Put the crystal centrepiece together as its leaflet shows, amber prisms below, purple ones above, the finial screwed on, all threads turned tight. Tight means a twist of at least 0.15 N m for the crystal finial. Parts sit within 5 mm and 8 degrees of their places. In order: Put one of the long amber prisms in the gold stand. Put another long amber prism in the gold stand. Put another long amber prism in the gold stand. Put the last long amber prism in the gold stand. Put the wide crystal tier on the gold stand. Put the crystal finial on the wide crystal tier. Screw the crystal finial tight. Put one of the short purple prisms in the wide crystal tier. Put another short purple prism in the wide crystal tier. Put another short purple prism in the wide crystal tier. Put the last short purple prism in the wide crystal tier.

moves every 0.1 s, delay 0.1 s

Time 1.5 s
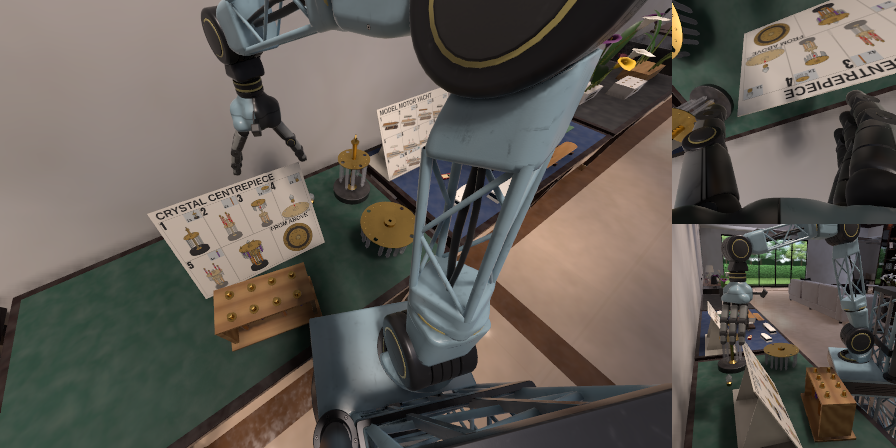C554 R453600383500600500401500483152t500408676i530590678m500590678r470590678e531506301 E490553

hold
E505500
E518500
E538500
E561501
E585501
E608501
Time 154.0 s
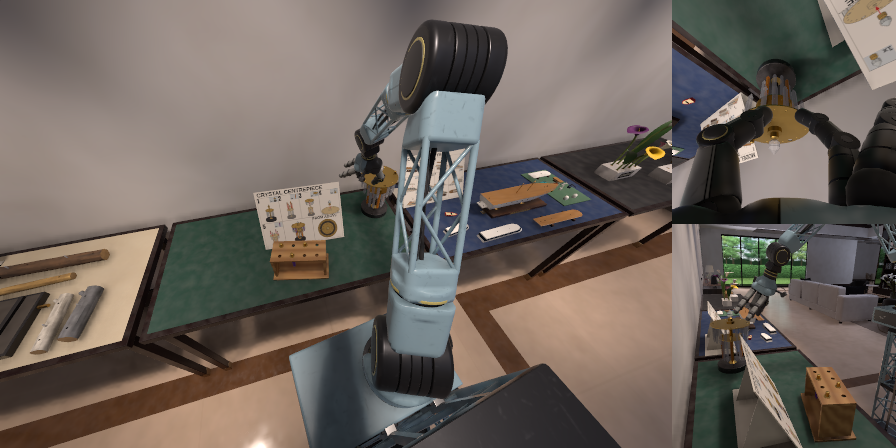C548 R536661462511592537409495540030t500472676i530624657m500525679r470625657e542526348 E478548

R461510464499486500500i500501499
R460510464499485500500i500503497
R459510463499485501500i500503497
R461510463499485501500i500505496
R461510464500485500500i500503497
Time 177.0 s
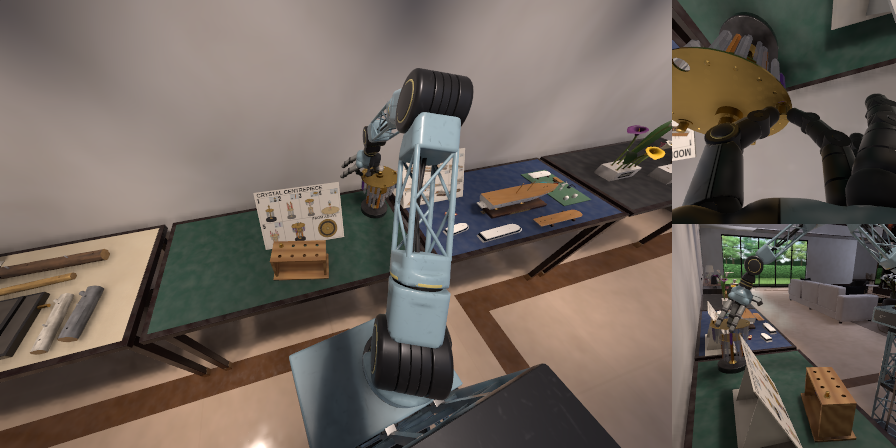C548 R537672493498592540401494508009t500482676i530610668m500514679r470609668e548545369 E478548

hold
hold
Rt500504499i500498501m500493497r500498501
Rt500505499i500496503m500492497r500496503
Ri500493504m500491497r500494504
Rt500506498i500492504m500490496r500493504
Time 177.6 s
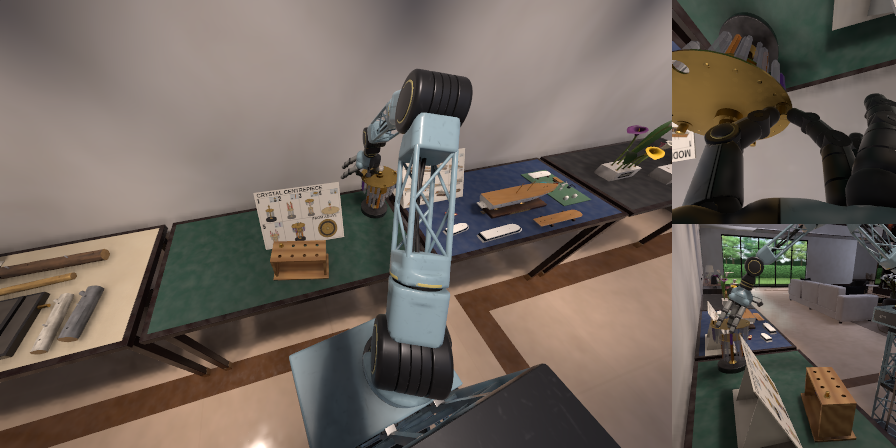C548 R537673493498592540401494508008t500482676i530608670m500514678r470607670e548545369 E478548

Ri500494503r500492504
Rt500504498i500497502m500493497r500496502
Rt500501499i500502499m500498499r500502499
R499501500t500499500i500504498m500501500r500505498
R499501500501500501500
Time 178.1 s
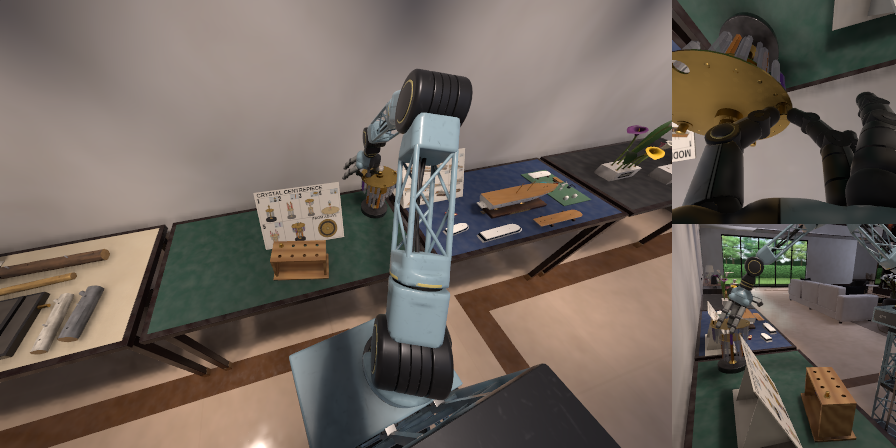C548 R537673493498592540401494508009t500482675i530602673m500514679r470601673e548545369 E478548

R499499500t500499500i500502499m500501500r500502499
R500493500t500498500
R500484500t500496500m500503499
R497470497t500493500i500507496m500508499r500507496
R493463493499499500500t500491501i500513491m500510500r500513491
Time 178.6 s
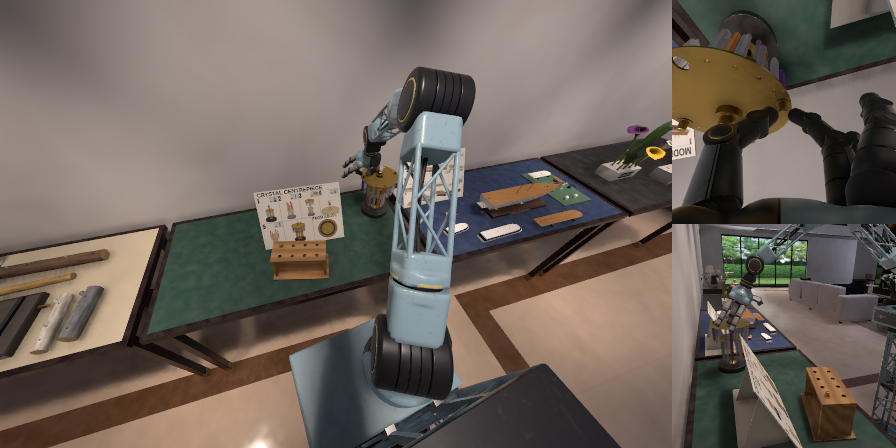C548 R537668492497591541401493508015t500479675i530605672m500517678r470605672e548542366 E478548

R481474482499496500500t500494500i500515489r500515489
R469490471499493499500t500497500i500513490m500504500r500512490
R462502464500491499500r500508493
R460507463500491500500i500505496r500505496
R461510463499492500500r500503498
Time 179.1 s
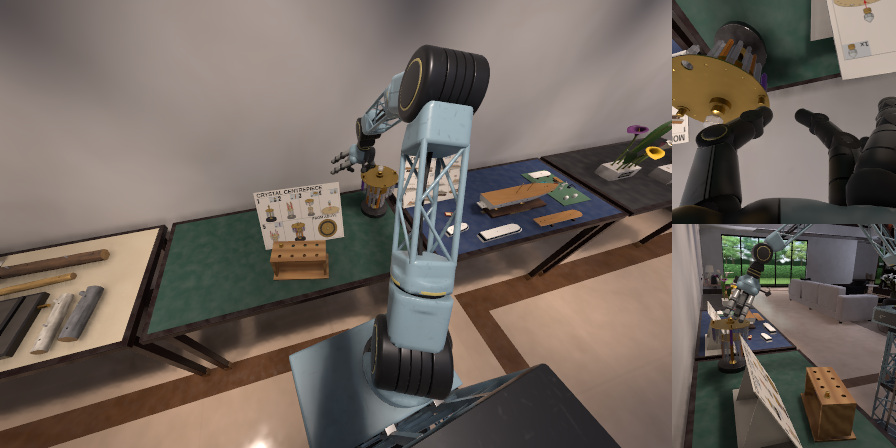C548 R523660479494591540400494497030t500472676i530622659m500525678r470622659e544532356 E478548

R461510464499492500500r500502499
R460510463500491500500i500501499
R461510463500491500500
R462510463500491500500
R461510464499492500500
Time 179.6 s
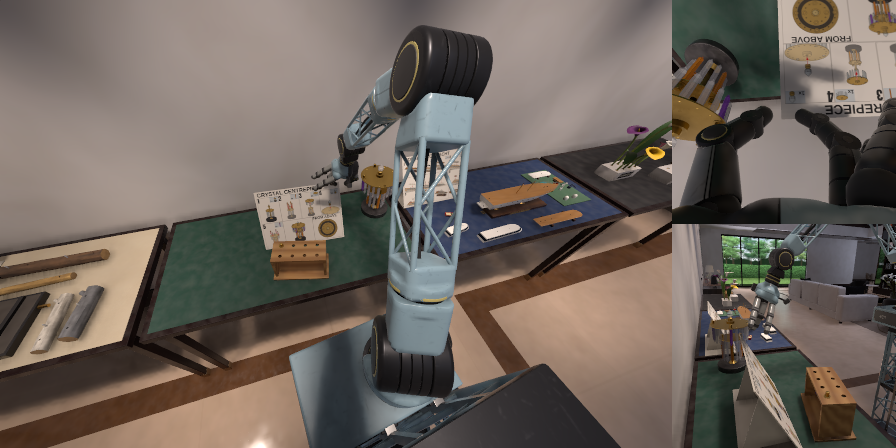C548 R502666460488591539402495482030t500472676i530624657m500526678r470625657e537527349 E478548

R461510463499492500500
R462509464500491500500
R462509463500491500500
R462510463499491500500
R461510464499492500500
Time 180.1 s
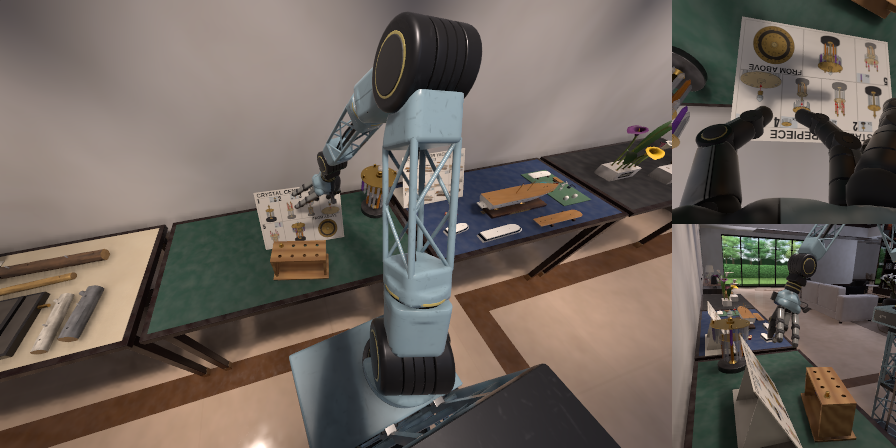C548 R481671440482591537406495467030t500472676i530624657m500526678r470625657e528523344 E478548

R461510464500492500500
R461510463500491500500
R461510463500491500500
R462510464500492500500
R462510464500492500500
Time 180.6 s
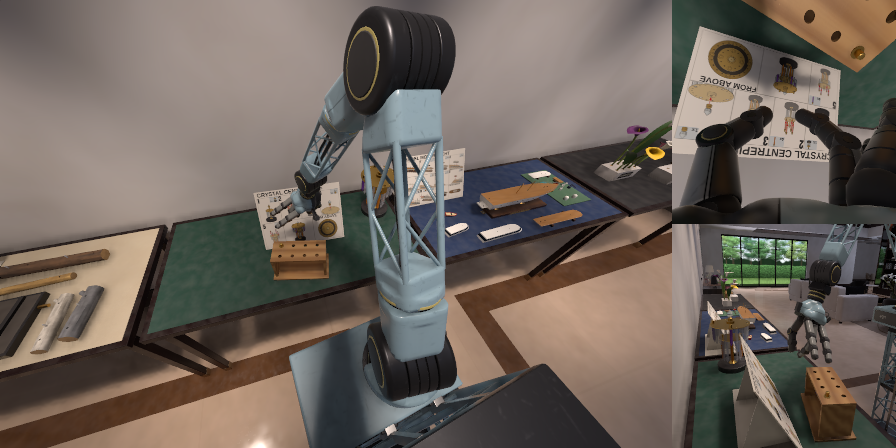C548 R460676421477591534412496452030t500472676i530624657m500526678r470625657e516522339 E478548

R461510464499491500500
R463513465499492500500
R469521471500493500500
R476529477500494500500
R487530486
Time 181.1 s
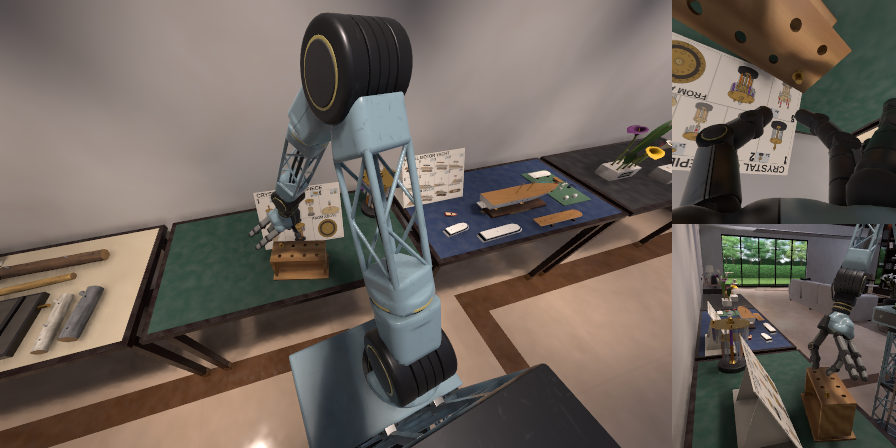C548 R442683405473592530419496441030t500472676i530624657m500526678r470625657e504523337 E478548

R496525495500499500500
R499516498
R500510499
hold
hold
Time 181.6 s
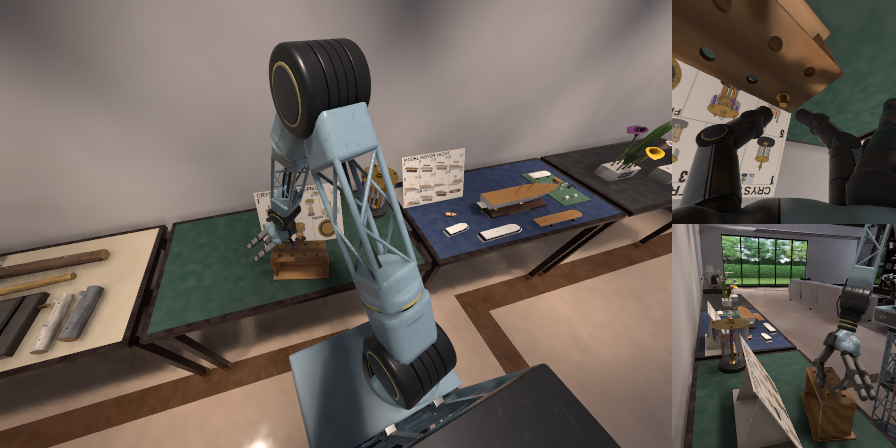C548 R439695401473592529421496439030t500472676i530624657m500526678r470625657e494529340 E478548

hold
R499500500
hold
hold
hold
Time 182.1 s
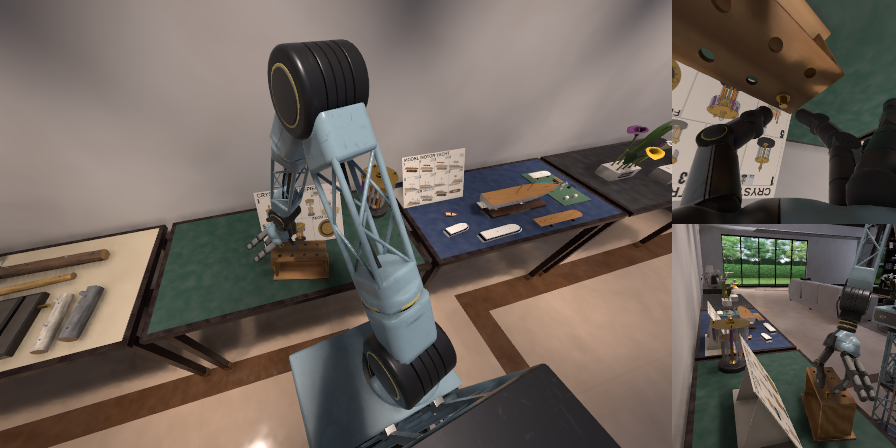C548 R439695401473592529421496439030t500472676i530624657m500526678r470625657e493529340 E478548

R500504501t500503500m500497500
R500508501t500505500m500495500
R500511501
R500510500t500505500m500495500
R501507500t500504500m500495500
R501504500t500504500m500495500
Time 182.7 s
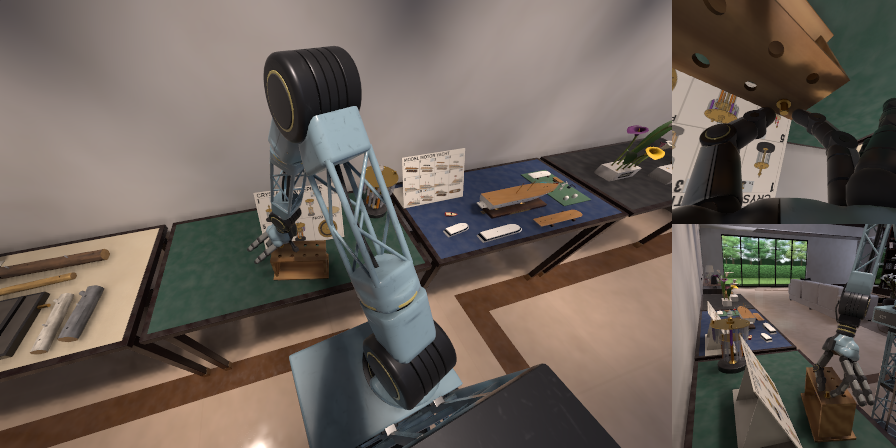C548 R439699401473592529421496439019t500478676i530624657m500520678r470625657e490532342 E478548

R500502500t500504500m500495500
Rt500504500m500495500
Rt500504500
Rt500501500m500498499
Rt500503498i500497503m500494497r500498502
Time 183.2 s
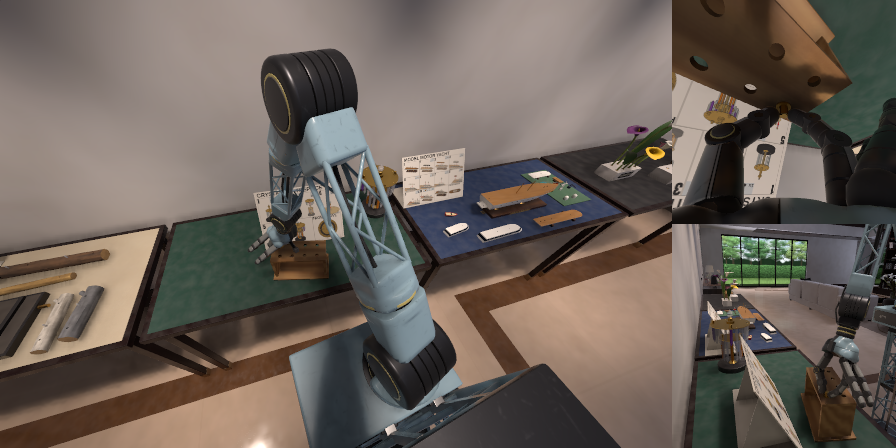C548 R439700402473592529421496439010t500482676i530624657m500515679r470625657e490532342 E478548

Rt500505498i500493506m500491496r500493506
Ri500493506r500491508
Rt500503499i500492506m500495498r500491507
Ri500492506m500496499r500494505
Rt500502499i500492506m500497499r500498501
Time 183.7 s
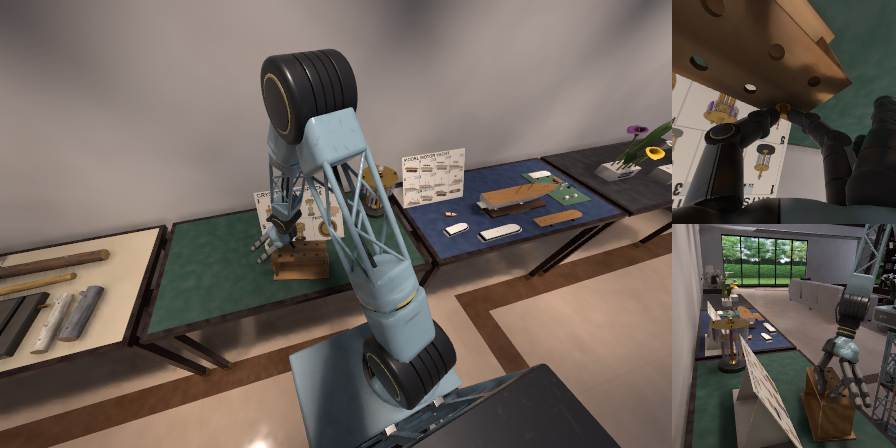C548 R439700401473592529421496439009t500482675i530616664m500514678r470614666e490532342 E478548

R500499500i500494504r500503498
R500492500i500497501r500504497
R500483500r500505496
R501470500
R501460500
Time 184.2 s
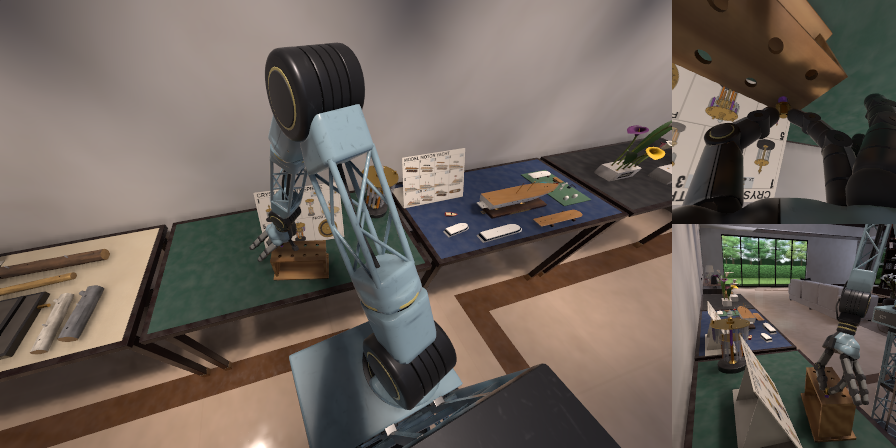C548 R439693401473592529421496439010t500482675i530609668m500514678r470613667e495528339 E478548

R500454501
R501453501t500503499i500500501m500495498e534479481
R506454505500501500500t500504499i500498502r500503497e534481480
R514457509499502500500i500496503m500494498r500502498e534483482
R527466517499505500500t500505499i500494504m500493498r500501499e532487488
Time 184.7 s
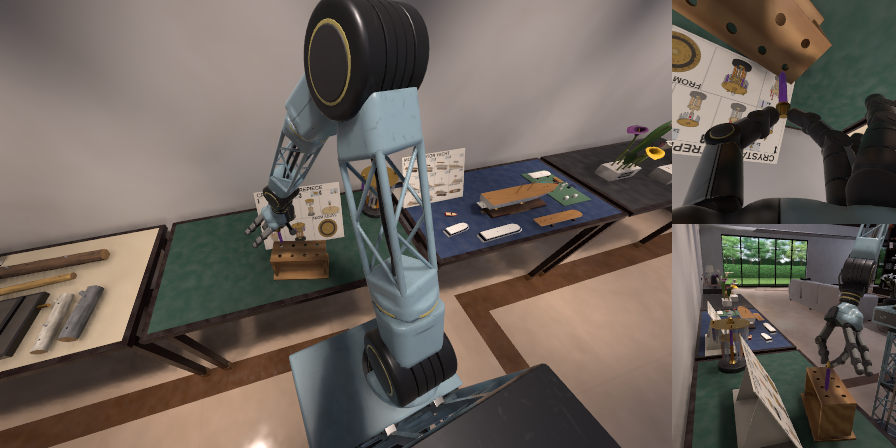C548 R442669403473592530420496440009t500482675i530608669m500514678r470610669e512517329 E478548

R538477524500507500500t500505498i500493504m500492497r500501499
R545485528500508500500i500493504r500501499
R547488528500509500500t500505498r500501499
R547490528500509500500t500504499i500495502m500493498
R546490528500509500500t500502500i500499500m500496499r500506496
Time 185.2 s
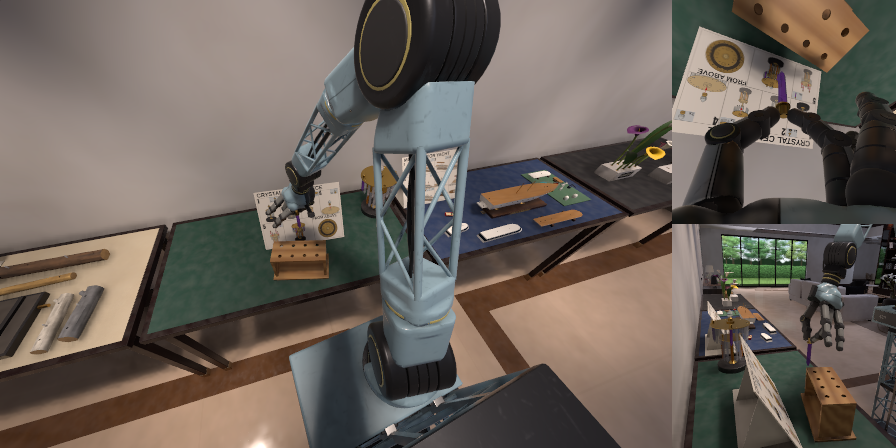C548 R462661415477592533413496452008t500482675i530600674m500514678r470604672e523514327 E478548

R547490529500509500500i500505497r500509494
R548489528500508500500i500509495r500510493
R547489528500508500500t500503499i500509495r500509494
R547490528500509499500
R547490529500509499500
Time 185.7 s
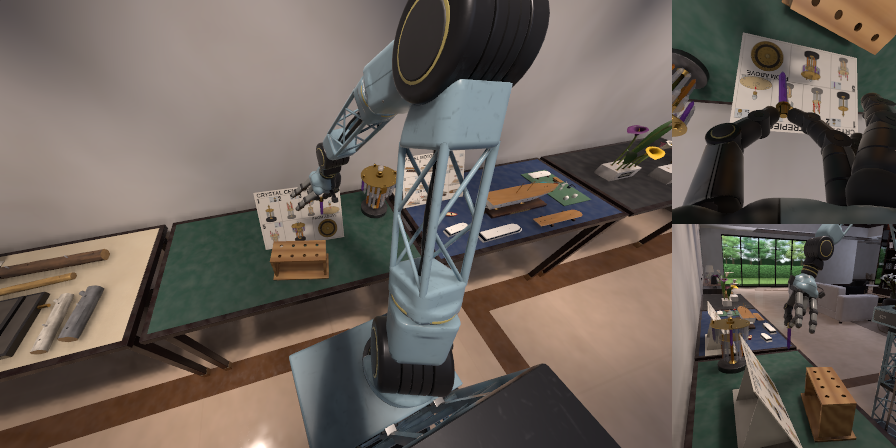C548 R490655432483592536406495467009t500482676i530607670m500514678r470614666e536514328 E478548

R547489529500509500500i500502499r500503498
R547490528500509500500
R547490528500509499500
R546490529501509499500
R546490528501509500500
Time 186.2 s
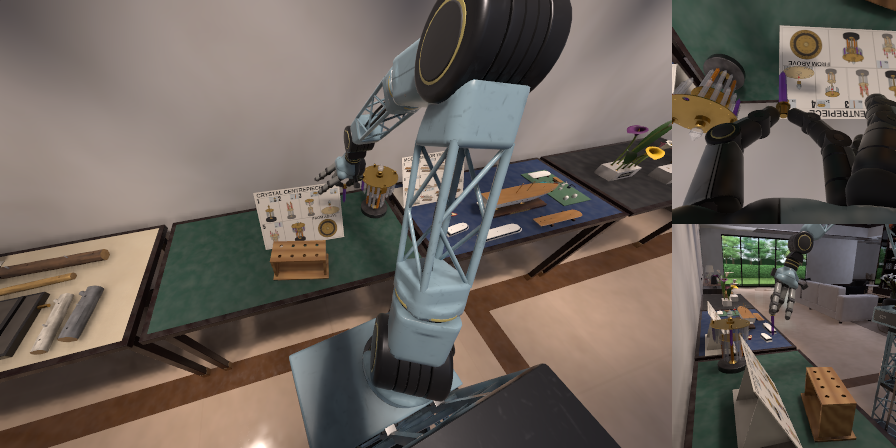C548 R515649447489592538402496483009t500482676i530610668m500514678r470615665e544516331 E478548

R547489528500509500500
R547489528500509500500
R547490529500509499500
R547490529501509499500
R546490528501509500500
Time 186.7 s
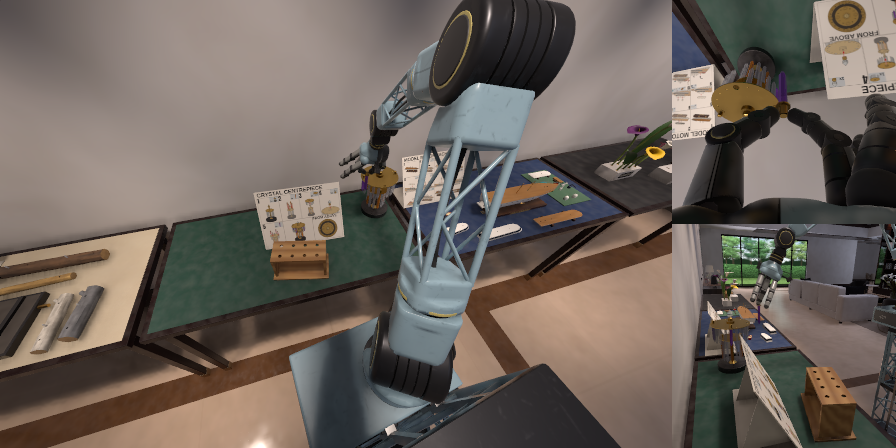C548 R541644462496592539400496499009t500482676i530610668m500514678r470615665e550520337 E478548

R546490528501509500500
R545494527500508499500
R540500524500507499500
R526510516501505500500
R513517508501503500500
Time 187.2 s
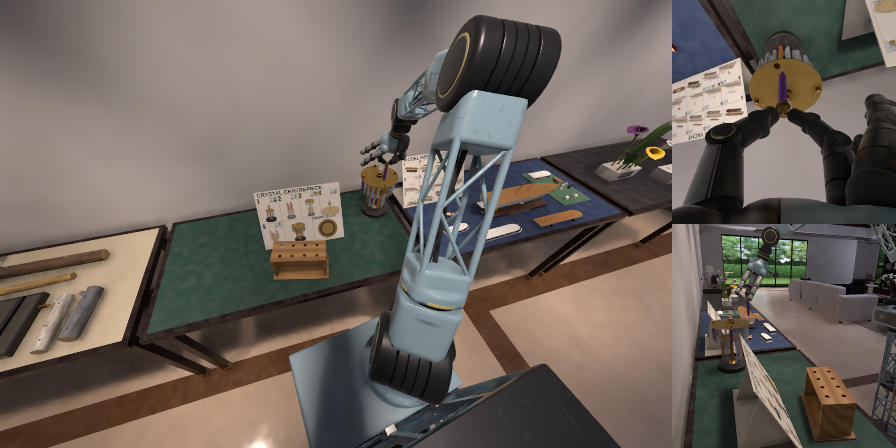C548 R562643475501592539401495513009t500482676i530610668m500514678r470615665e556526345 E478548

R504516502
R500510500
R500505499
hold
hold
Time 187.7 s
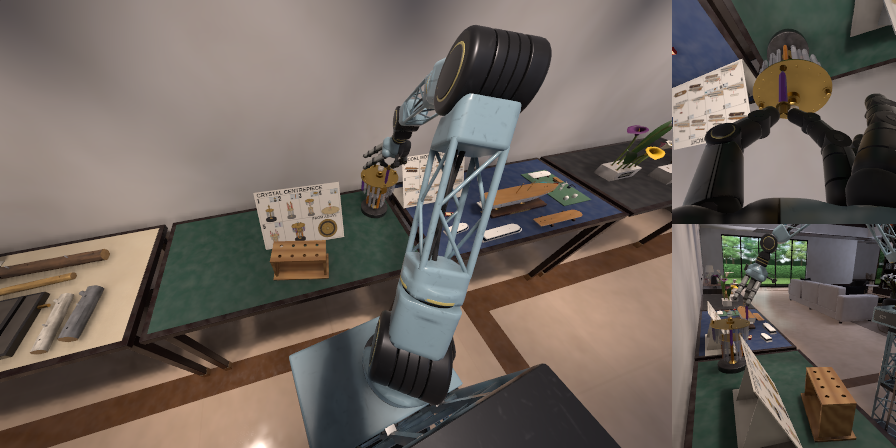C548 R563648476501592540401496514009t500482676i530610668m500514678r470615665e557528348 E478548

hold
hold
R498506498501500500500
R497514497502500500500
R498521498
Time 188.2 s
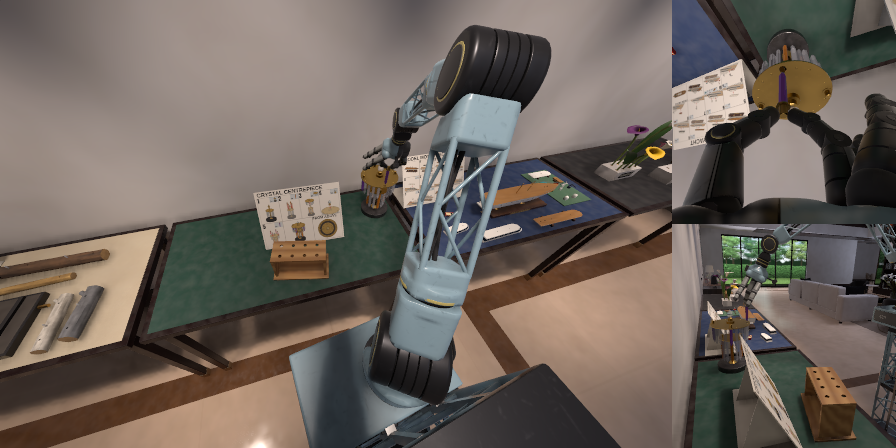C548 R562650475501591541401496514009t500482676i530610668m500514678r470615665e557528348 E478548

R499526499501500500500
R500533500
R500536500
R500533500
R500526500
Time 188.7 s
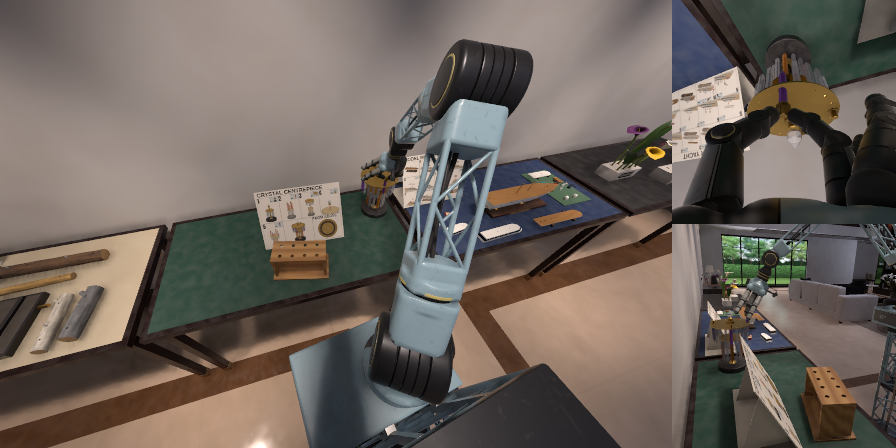C548 R562667475501591542401495514009t500482676i530610668m500514678r470615665e558534355 E478548

R500517499t500504498i500499500m500495498r500501499
R500510499i500498501m500496499r500500499
Rt500503499i500499500
R500501500i500501500r500503498
Ri500502499
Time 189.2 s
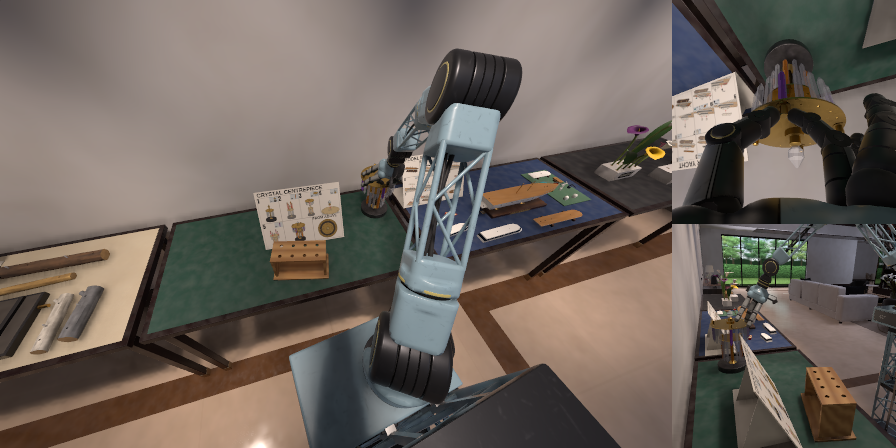C548 R562673475502591542401495513009t500482676i530608669m500515678r470611668e558536358 E478548

hold
hold
Rt500501499m500498499r500501500
Rt500501500m500500501r500498501
R500500500501500500500t500499500m500501500
R500498500t500499500m500501500r500499501
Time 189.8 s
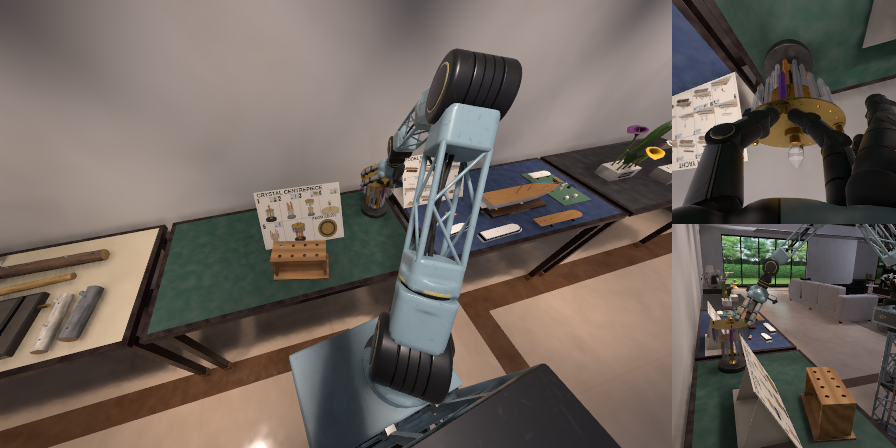C548 R562673475502591542401495513011t500482676i530610668m500515679r470613666e558536357 E478548

R500491499t500498500m500501499
R500483499t500498500m500501500
R499471495t500495500i500503498m500506500r500502499
R499462490t500492500i500509494m500509500r500507495
R497460479i500511492e491475469
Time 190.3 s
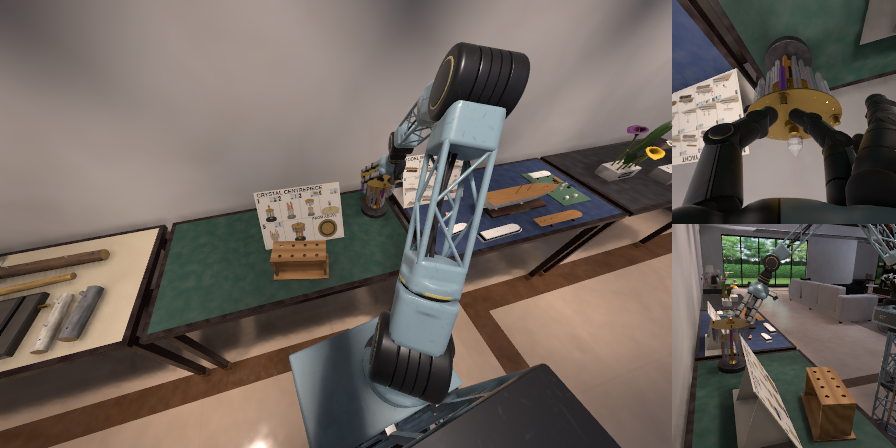C548 R562663474502590543401495513017t500478676i530611667m500519679r470614666e557530350 E478548

R496465471i500510492r500506495e489474466
R495474473r500507494e492479470
R497482480i500504496e496486478
R499490488e498492486
R499494492e499495492
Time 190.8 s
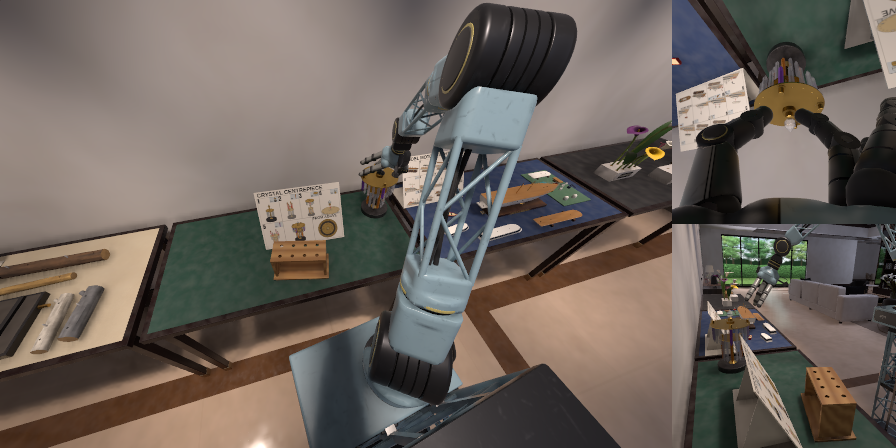C548 R560649462502590543401495513030t500472676i530623658m500525678r470624658e553520337 E478548

Ri500501499e499498496
hold
hold
hold
hold
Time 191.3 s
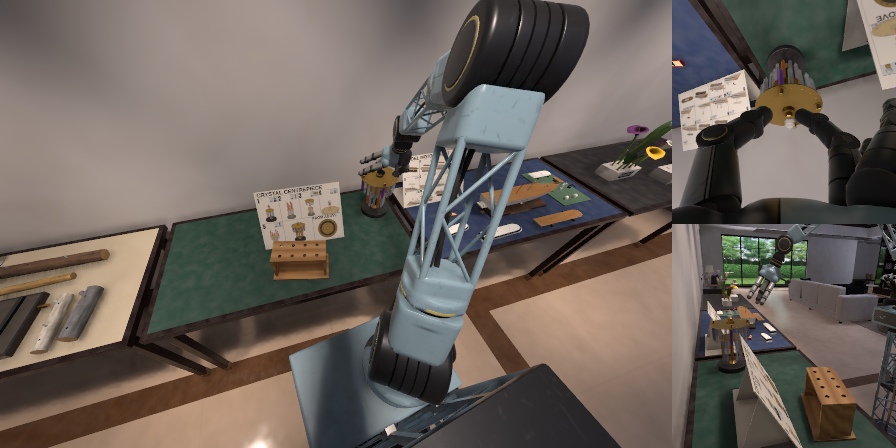C548 R560648460501590543401495513030t500472676i530624657m500525678r470624658e553520336 E478548

hold
hold
hold
hold
hold
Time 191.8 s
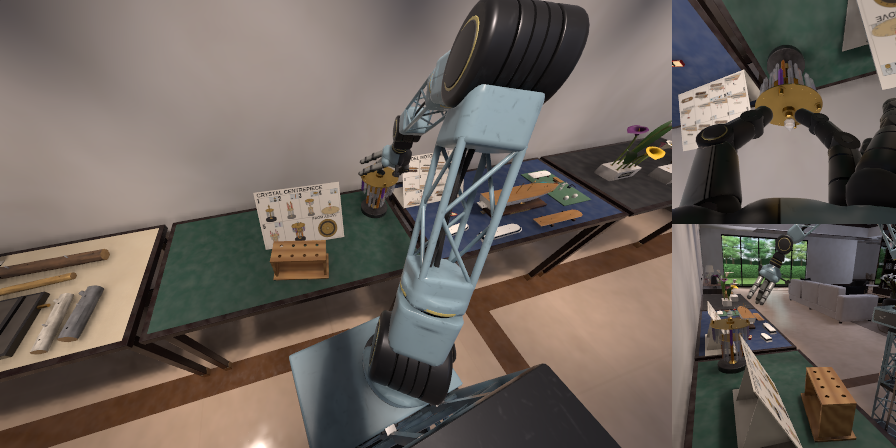C548 R560648460501590543401495513030t500472676i530624657m500525678r470624658e553520336 E478548

hold
hold
hold
hold
hold
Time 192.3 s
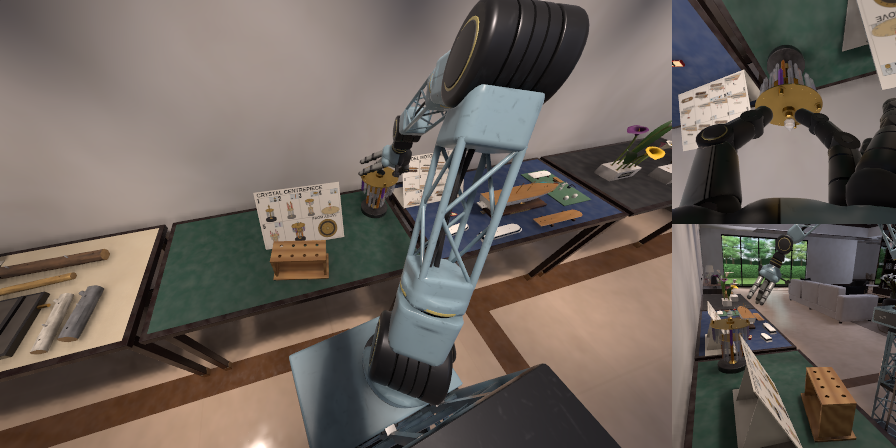C548 R560648460501590543401495513030t500472676i530624657m500525678r470624658e553520336 E478548

done
